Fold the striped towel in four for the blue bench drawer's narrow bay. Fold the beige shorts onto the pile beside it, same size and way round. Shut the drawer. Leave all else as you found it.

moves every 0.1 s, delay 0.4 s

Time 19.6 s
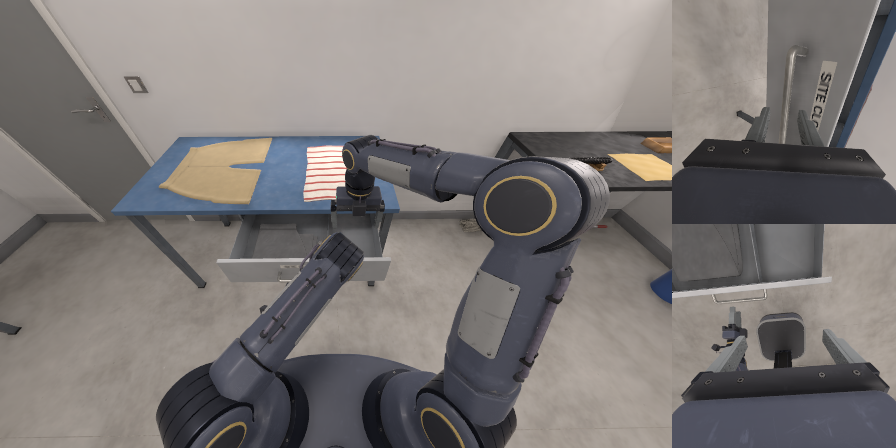C548 R518623359500600500600500501110e558541296 L466706353499565576499424565040e503599320

L498494490483500499500e467464502
L498495490483500500500e465467501
L498495491482500500500e461470501
L498494491482500500500e456474502
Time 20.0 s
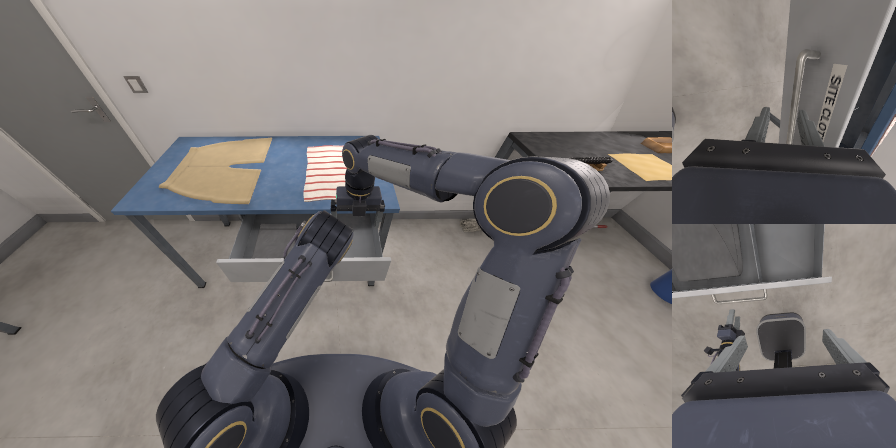C548 R518623359500600500600500501110e558541296 L465704349499582557499443582040e494582320

L498494491482500500500
L498494491482500500500
L498495492483500500500
L498495492483500499500
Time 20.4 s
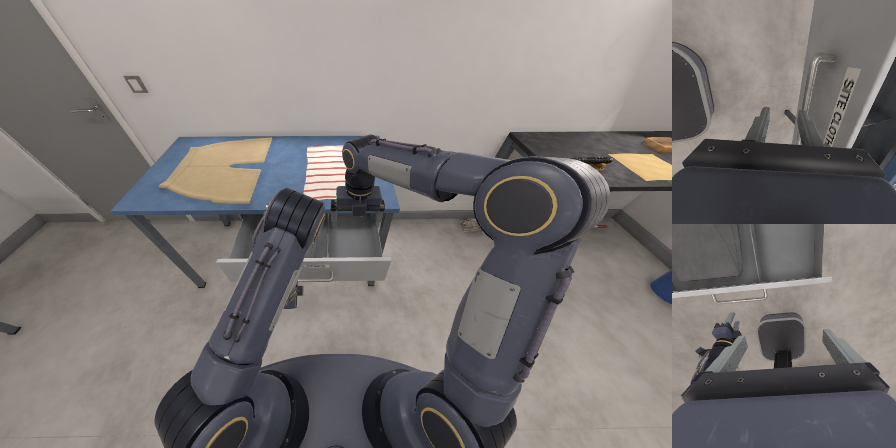C548 R518623359500600500600500501110e558541296 L464702345500594535499465594040e479569320

L499495492483500499500
L498494493482500500500
L499495493482500500500
L499495493482500500500
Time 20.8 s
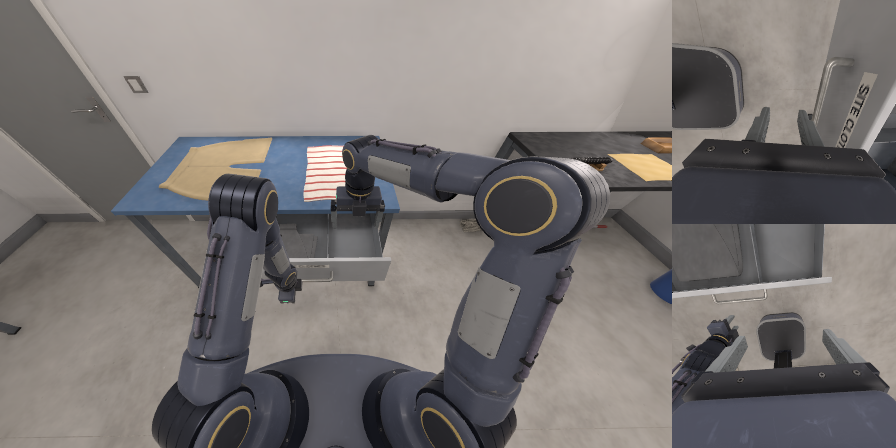C548 R518623359500600500600500501110e558541296 L463700342499599510499490599040e457565322

L499496493483500500500
L499497495490500499500
hold
L501499499499500500500
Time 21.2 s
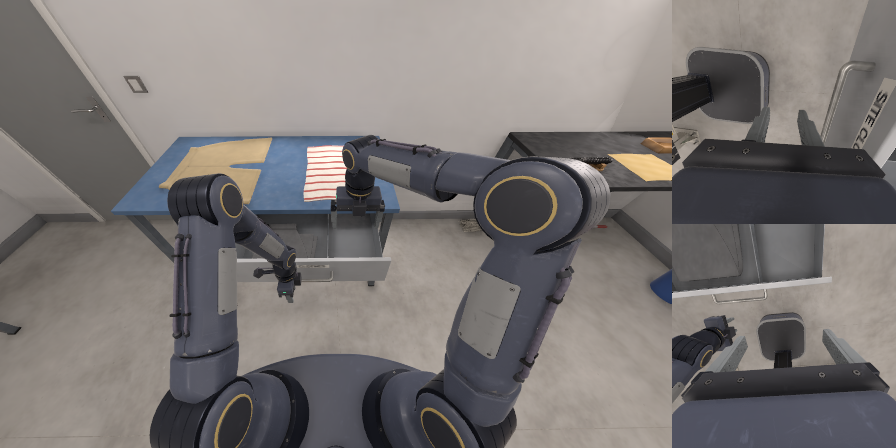C548 R518623359500600500600500501110e558541296 L463698339500599485499515599040e445568324

hold
hold
L499486501502506499500e494490493
L498472503504513498500e490480485
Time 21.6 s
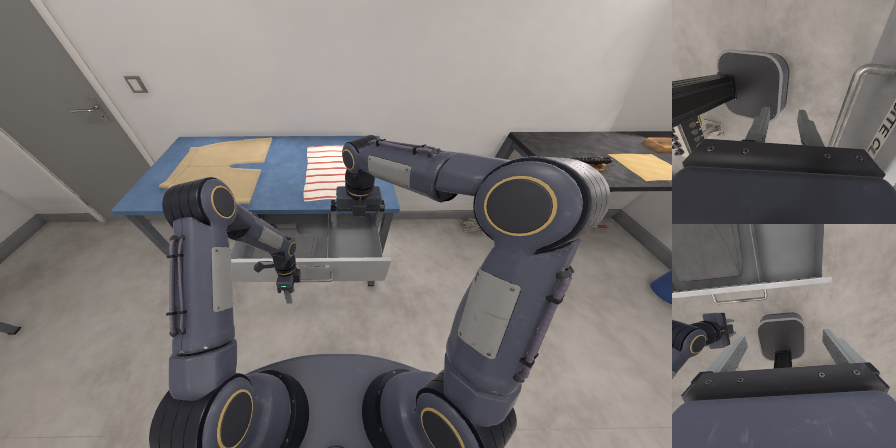C548 R518623359500600500600500501110e558541295 L462697338501596473499527596040e443570325

L498465504505516497500
L499467504505516497500
L499469505504516497500
L499468505504516497500
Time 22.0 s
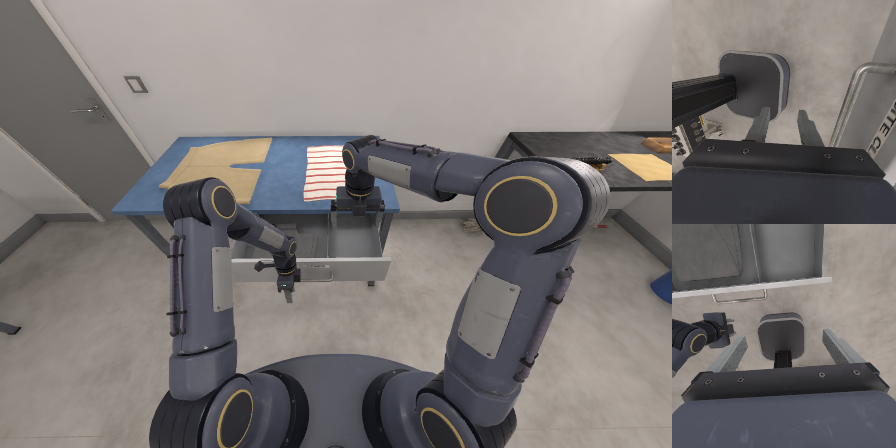C548 R518623359500600500600500501110e558541295 L462694339500596474505526596040e441566322

L499469505504516497500
L499470505504516497500
L499471506504516498500
L500473506504516498500
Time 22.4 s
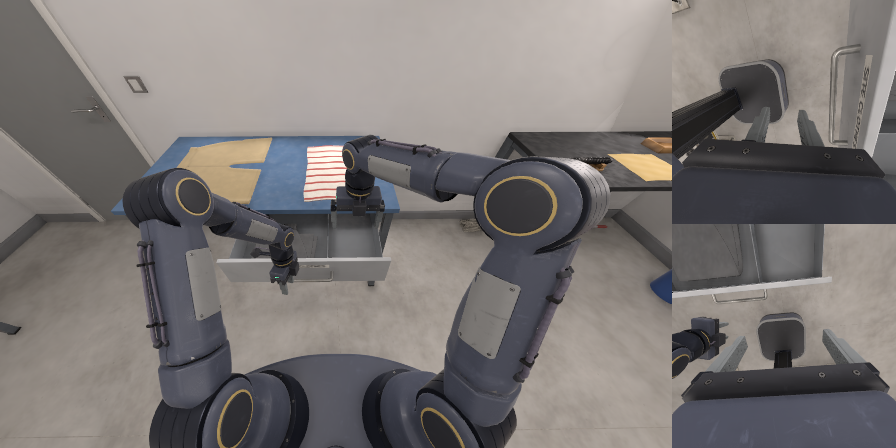C548 R518623359500600500600500501110e558541296 L462680341499598481528519594040e437557314

L500474506504516497500
L499474506504515497500
L499475506504515498500
L499476507504515500500
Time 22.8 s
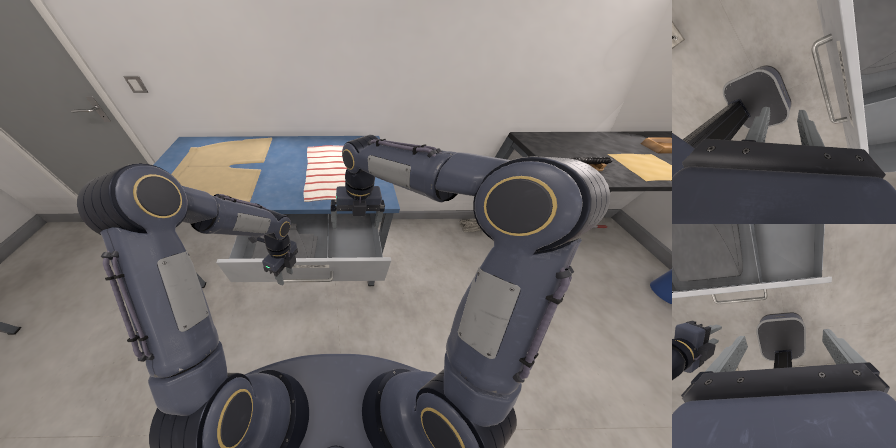C548 R518623359500600500600500501110e558541296 L461668344499599487550512586040e434551306

L500477507504515501500
L500477508504515501503
L500477508503515500500
L500478508503514500500
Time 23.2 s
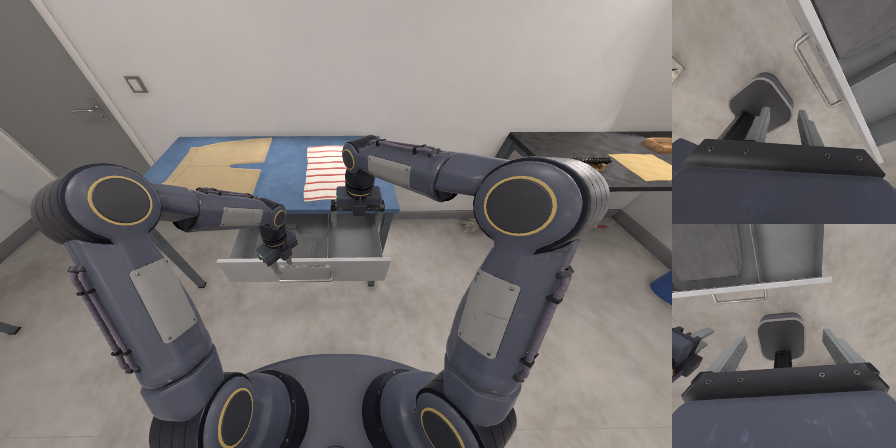C548 R518623359500600500600500501110e558541296 L461657347500600493569505573040e431547299

L500478508504514500500
L501479508504515501500
L501480509504515501500
L502480510504515501500
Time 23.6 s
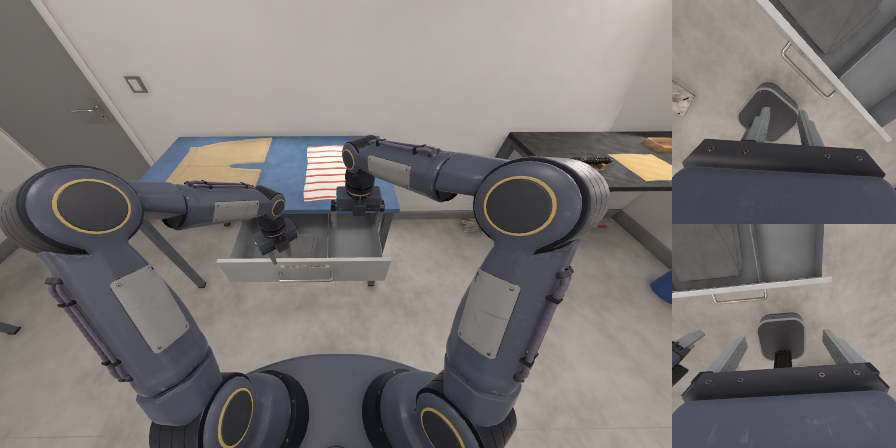C548 R518623359500600500600500501110e558541296 L461648350498600498582503557040e429544295

L501481510503514500500
L502482510503514500500e495501498
L502483510504515501500e495501498
L502484510504515501503
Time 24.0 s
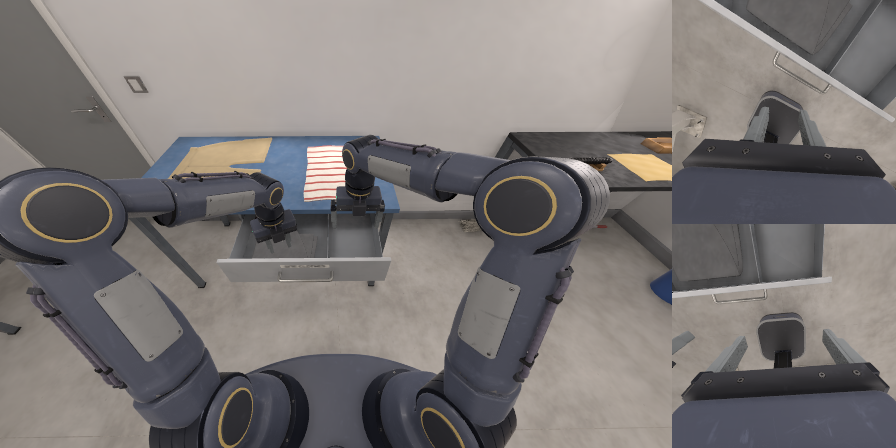C548 R518623359500600500600500501110e558541296 L461639354497600505593501537043e428543291

L502484510504515500500
L502485510503514500500
L502490506502509500500
hold
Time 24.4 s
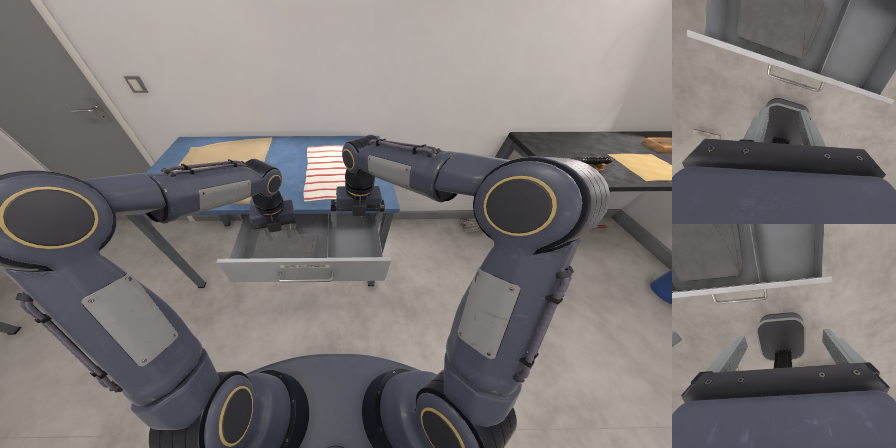C548 R518623359500600500600500501110e558541296 L462632359498599510599500517043e427543290

hold
hold
hold
hold
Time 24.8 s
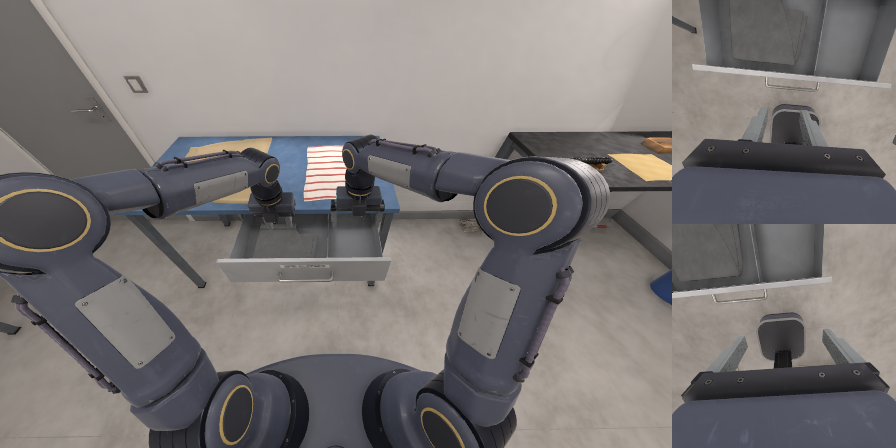C548 R518623359500600500600500501110e558541296 L462627362500599513600500501046e426543290

R500497499 L500497499
R500491499e500492501 L500491499e500492501
R500483499e500483501 L500483499e500483502
R501481498e500480501 L501480499e500480502
R501485498e499485501 L501485499e500485502
Re499493501
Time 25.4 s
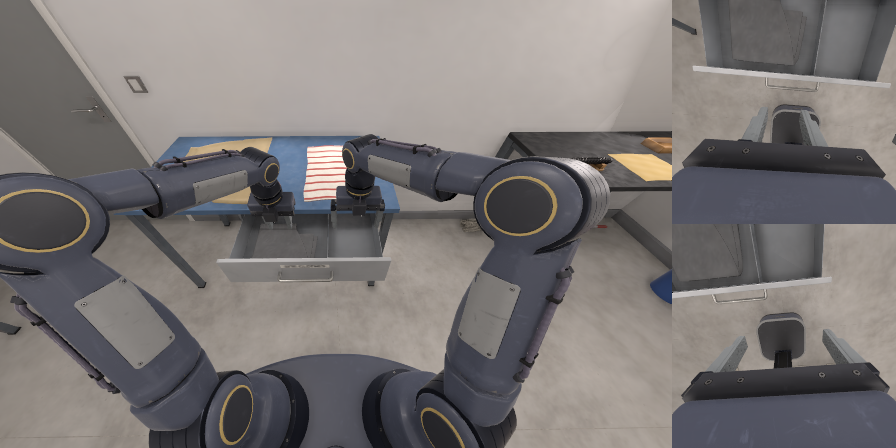C548 R518622359500600500600500501110e558541295 L462627362500599514600500501046e426543289

L500498499
hold
hold
hold
